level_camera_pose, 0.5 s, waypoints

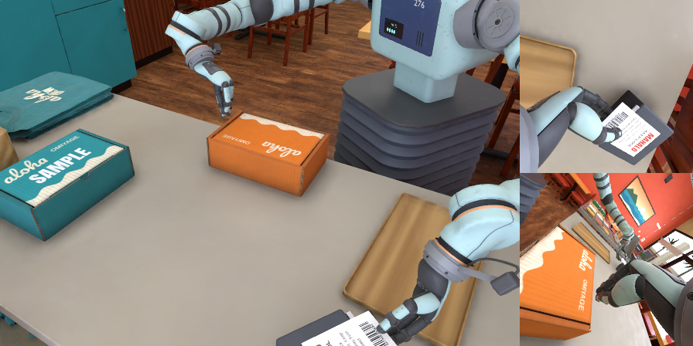R -73 427 803, 11 97 -21, 64 -23 -74, 0, tips 12 34 105, 17 42 105, 4 41 105. L 178 494 295, -85 31 -43, -28 -95 -14, 28, tips 13 -19 104, 18 -60 105, 3 -60 106. Base. Camera 1373, 1 60 80, 100 -1 0
R482607451511597479564477426000t500500500i500500500m500500500 L545623324415531457472405486028t500500500i500500500m500500500 B500500500

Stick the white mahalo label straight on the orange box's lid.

Rt501503499i500497499 L545623324415531457472405486014t500493500i500508500m500509500
